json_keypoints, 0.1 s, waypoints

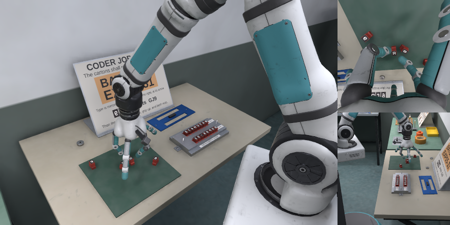R 507 -60 58, -1 -1 -100, 99 10 -1, 91, tips 0 -23 147, 112 -36 129, 12 16 147, -69 95 129, -112 -36 129. Camera 174 427 604, 33 -77 -55, -90 -43 6
{"arm": {"points": [507.5, -58.9, 178.2, 451.7, -65.5, 58.5, 561.9, -54.5, 57.8], "thumb": [0.0, -22.8, 147.0], "index": [111.7, -36.2, 129.4], "middle": [11.7, 16.0, 147.2], "ring": [-68.7, 95.2, 129.5], "little": [-111.7, -36.2, 129.4]}}

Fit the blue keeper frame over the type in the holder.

{"arm": {"points": [526.1, -34.7, 164.4, 472.2, -45.4, 44.5, 579.9, -24.2, 44.4], "thumb": [0.0, -23.6, 147.0], "index": [111.9, -36.3, 129.2], "middle": [11.8, 16.4, 147.2], "ring": [-68.8, 95.4, 129.3], "little": [-112.0, -36.3, 129.2]}}
